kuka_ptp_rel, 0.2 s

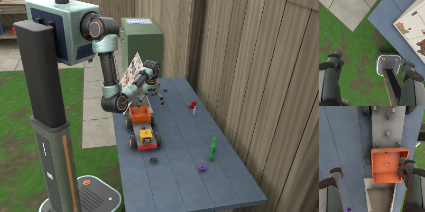R joints -12 15 120 15 -107 -132, 345 -284 952, 0 0 -100, -76 65 0, 121, tips 0 -70 146, 12 69 147, -12 68 147. L joints 20 16 88 15 -108 89, 514 336 989, 0 0 -100, 0 -100 0, 126, tips 0 75 145, 12 -74 147, -12 -74 147. Torso joints 883. Base. Camera -761 -1141 1778, 70 50 -51, 60 -80 4

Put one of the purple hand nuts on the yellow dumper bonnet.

R: PTP_REL {A1 -0.86, A2 1.19, A3 0.69, A4 1.25, A5 0.60, A6 0.79}
R: GRIP(120.6)
L: PTP_REL {A1 -0.70, A2 -0.10, A3 1.62, A4 -0.12, A5 -0.64, A6 0.40}
SET_base({forward -10.8, left -9.5, turn_left -1.38})
